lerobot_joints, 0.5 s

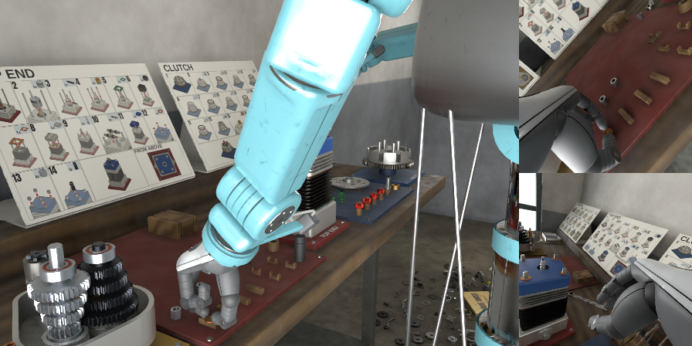R joints 50 4 -28 35 79 -71 -54, 515 -29 210, -32 39 -86, 52 84 19, 21, tips 15 29 125, 21 65 125, 4 65 125. L joints -36 47 -15 89 -27 -18 86, 195 440 3, 0 0 -100, -97 -23 0, 3, tips 18 -34 106, 19 -59 107, 7 -43 64. Torso joints 513. Base. Camera -312 704 340, 80 -55 -23, -57 -82 -1
{"right_j1.pos": 49.8, "right_j2.pos": 3.6, "right_j3.pos": -27.6, "right_j4.pos": 35.0, "right_j5.pos": 79.0, "right_j6.pos": -71.2, "right_j7.pos": -53.6, "right_grip.pos": 22, "right_thumb_x.pos": 15.0, "right_thumb_y.pos": 28.7, "right_thumb_z.pos": 124.6, "right_index_x.pos": 20.8, "right_index_y.pos": 64.7, "right_index_z.pos": 125.0, "right_middle_x.pos": 4.2, "right_middle_y.pos": 64.6, "right_middle_z.pos": 125.0, "left_j1.pos": -35.8, "left_j2.pos": 47.1, "left_j3.pos": -15.5, "left_j4.pos": 89.0, "left_j5.pos": -27.0, "left_j6.pos": -18.4, "left_j7.pos": 86.3, "left_grip.pos": 3, "left_thumb_x.pos": 18.0, "left_thumb_y.pos": -33.6, "left_thumb_z.pos": 105.9, "left_index_x.pos": 18.7, "left_index_y.pos": -59.1, "left_index_z.pos": 107.0, "left_middle_x.pos": 6.7, "left_middle_y.pos": -43.5, "left_middle_z.pos": 63.9, "t1.pos": 513.1, "forward.pos": 0.0, "left.pos": 0.0, "turn_left.pos": 0.0}

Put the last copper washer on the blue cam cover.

{"right_j1.pos": 49.8, "right_j2.pos": 3.6, "right_j3.pos": -27.6, "right_j4.pos": 35.0, "right_j5.pos": 79.0, "right_j6.pos": -71.2, "right_j7.pos": -53.6, "right_grip.pos": 22, "right_thumb_x.pos": 15.5, "right_thumb_y.pos": 29.3, "right_thumb_z.pos": 124.3, "right_index_x.pos": 20.8, "right_index_y.pos": 64.7, "right_index_z.pos": 124.9, "right_middle_x.pos": 4.2, "right_middle_y.pos": 64.8, "right_middle_z.pos": 125.1, "left_j1.pos": -38.4, "left_j2.pos": 52.2, "left_j3.pos": -16.4, "left_j4.pos": 106.0, "left_j5.pos": -18.9, "left_j6.pos": -34.5, "left_j7.pos": 84.1, "left_grip.pos": 0, "left_thumb_x.pos": 18.1, "left_thumb_y.pos": -38.5, "left_thumb_z.pos": 103.7, "left_index_x.pos": 19.1, "left_index_y.pos": -54.7, "left_index_z.pos": 104.9, "left_middle_x.pos": 6.6, "left_middle_y.pos": -44.5, "left_middle_z.pos": 63.1, "t1.pos": 513.1, "forward.pos": 0.0, "left.pos": -0.1, "turn_left.pos": 0.0}
